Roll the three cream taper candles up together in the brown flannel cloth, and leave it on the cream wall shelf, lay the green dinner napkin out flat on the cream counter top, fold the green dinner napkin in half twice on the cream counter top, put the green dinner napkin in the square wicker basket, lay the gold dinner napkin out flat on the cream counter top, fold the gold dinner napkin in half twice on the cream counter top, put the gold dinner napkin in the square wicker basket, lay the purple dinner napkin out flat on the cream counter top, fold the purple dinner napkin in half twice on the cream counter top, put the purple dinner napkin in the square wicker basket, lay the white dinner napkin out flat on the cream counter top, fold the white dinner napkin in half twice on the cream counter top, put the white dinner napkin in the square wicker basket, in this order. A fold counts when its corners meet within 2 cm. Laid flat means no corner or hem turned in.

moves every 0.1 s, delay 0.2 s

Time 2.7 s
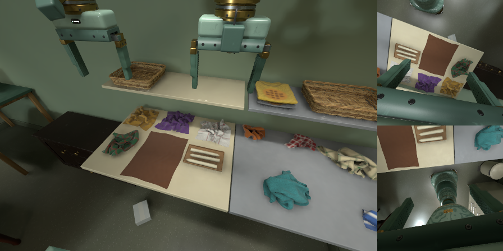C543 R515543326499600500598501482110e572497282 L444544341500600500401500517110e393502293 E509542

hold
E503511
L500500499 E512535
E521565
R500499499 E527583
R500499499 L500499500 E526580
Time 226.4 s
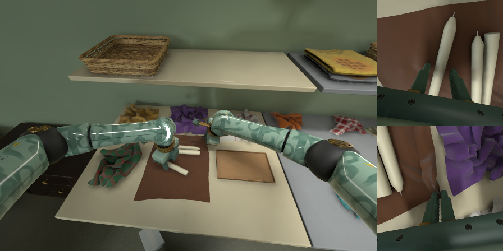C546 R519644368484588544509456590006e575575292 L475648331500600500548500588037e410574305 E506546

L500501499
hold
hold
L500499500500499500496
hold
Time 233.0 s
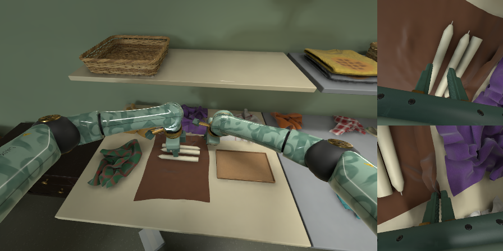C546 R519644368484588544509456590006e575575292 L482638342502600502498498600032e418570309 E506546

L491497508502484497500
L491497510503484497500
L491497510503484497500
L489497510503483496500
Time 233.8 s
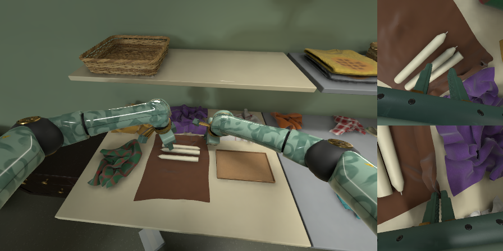C546 R519644368484588544509456590006e575575292 L474636350508599512452493587032e409569306 E506546

L489497512503482496500
L489498511503482496500
L488498510503482497500
L489498510503482497503
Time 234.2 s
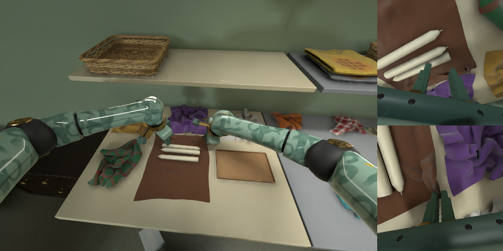C546 R519644368484588544509456590006e575575292 L469635355509598519429493570035e406569305 E506546

L491498510503483496500
L491499510503483497500
L491499509503484497500
L492498507502485497500
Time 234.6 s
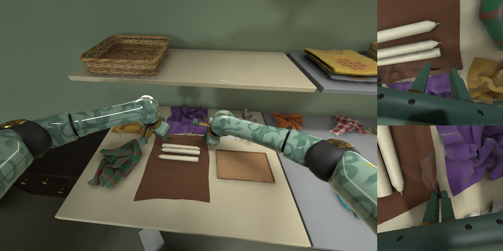C546 R519644368484588544509456590006e575575292 L465635360508596525413495548038e403569304 E506546

L493498506502486497500
L494499506502488498500
L495499505502489498503
L497499503502490498500
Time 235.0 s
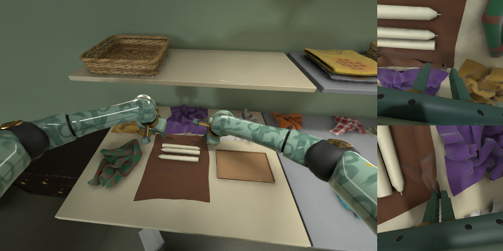C546 R519644368484588544509456590006e575575292 L461634363506595530404497527038e402569303 E506546

L499499501502492498500
L499499500501495499500
hold
hold
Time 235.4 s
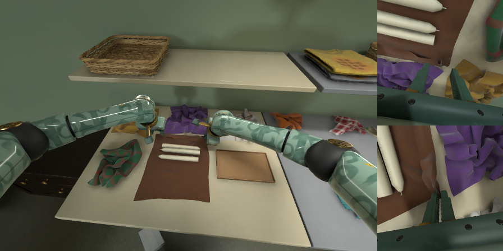C546 R519644368484588544509456590006e575575292 L460634365504594534401500512041e402570303 E506546

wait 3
L501502502500500500497
L501504505
L501508508
L500511511
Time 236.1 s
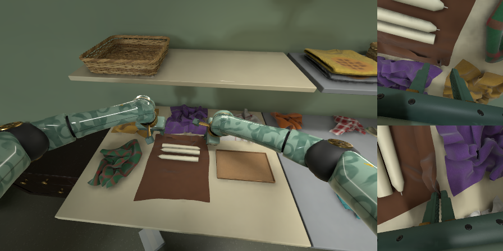C546 R519644368484588544509456590006e575575292 L460635366504594534401500510038e402570303 E506546

L500513512
L500513512501500500496
L500512510
L500511507
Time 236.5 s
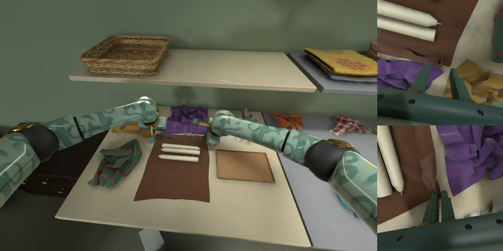C546 R519644368484588544509456590006e575575292 L460639370503594533401500510038e406572304 E506546

L500511503500500500500
L501510501
L500509500e503501501
L500508500
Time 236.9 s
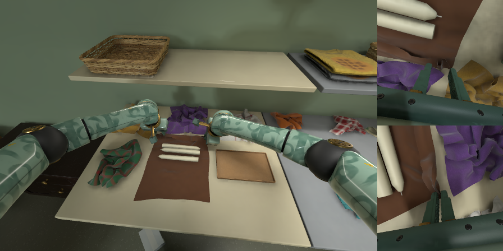C546 R519644368484588544509456590006e575575292 L460645373504594534401500510034e410574304 E506546

L500506500
L501504500
L500501500
hold
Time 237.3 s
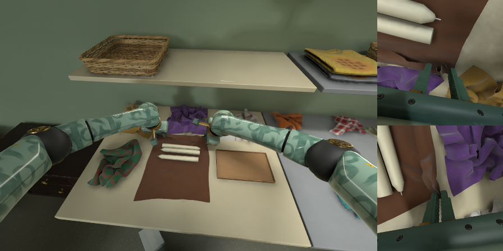C546 R519644368484588544509456590006e575575292 L460649373504594534401500510034e411575304 E506546

hold
hold
L500500499500500500490
L500500499500500500490
hold
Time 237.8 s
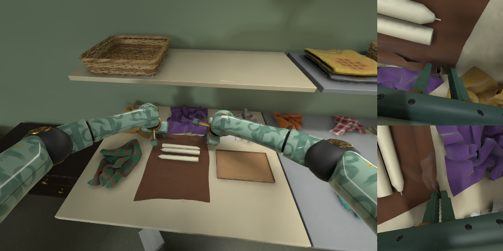C546 R519644368484588544509456590006e575575292 L460649374504594534401500510034e412575304 E506546

hold
L500499500500500500490
L500499500500500500490
L500499500500500500504
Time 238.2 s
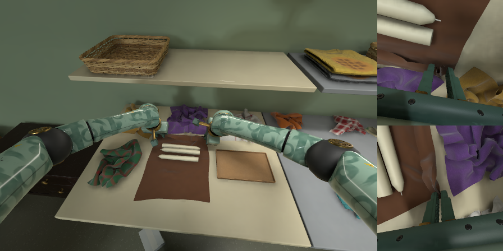C546 R519644368484588544509456590006e575575292 L460649373504594534401500510014e412576304 E506546

hold
L500499499500500500491
L501499499
hold
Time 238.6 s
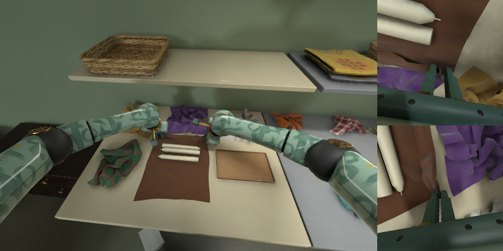C546 R519644368484588544509456590006e575575292 L460649374504594534401500510018e412575304 E506546

hold
L500500500500500500495
hold
hold
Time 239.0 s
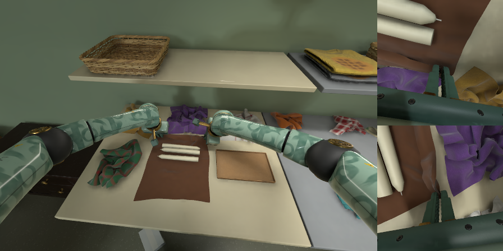C546 R519644368484588544509456590006e575575292 L460649374503594534401500510002e412575304 E506546

hold
R500498499 L500498498501500500500
R500496498500501499500 L499495497
R500494496500501498500 L499491496501500500500
R499492494499501498500 L499488496502500500500
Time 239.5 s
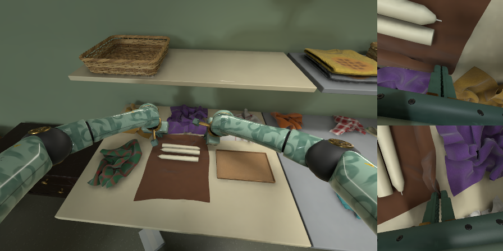C546 R519643368484588544509457590006e575575292 L460649373504594534401500510002e411575304 E506546

R499490493499501497500 L499486495502500500500
R499489493499501497500 L499485493502500500500
R498489492499501498500 L499484493
R498489492498501498500 L498485493501500500500
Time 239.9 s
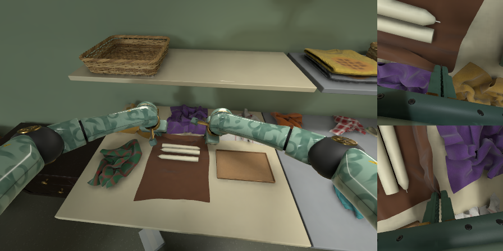C546 R519640365488589544509457590006e576573293 L460643371504593537401500510002e408574304 E506546

R499490493498502497500 L498486494502500500500
R499491494 L499488495
R499493495499501498500 L499491496501500500500
R500495497 L500493497501500499500
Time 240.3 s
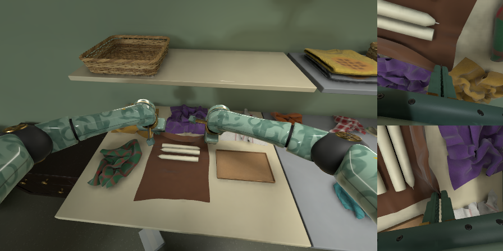C546 R518635362492590542510459591006e576571294 L459637369504592539401500510002e403571303 E506546

hold
hold
hold
hold
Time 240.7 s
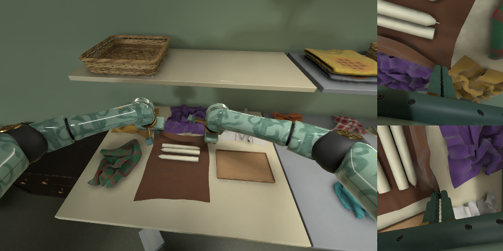C546 R518634361494591541510459591006e576569294 L459635368505591540401500510002e401570302 E506546

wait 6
R500498498 L499498498
R500496496500500499500 L499496497
R501494495 L499493496
R501493493500501499500 L499491494
R501492491500501499500 L499490492
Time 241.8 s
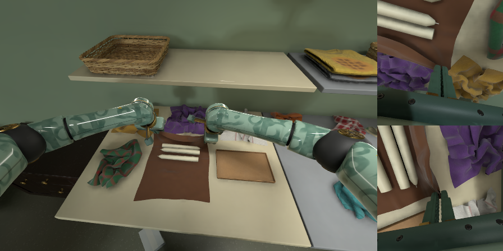C546 R518633360494591541509459591006e577569294 L459634367505591540401500510002e400570302 E506546

R500491490 L498489490
R500491489500500499500 L498489489
R501492488 L498490489
R500494488500501499500 L498493489
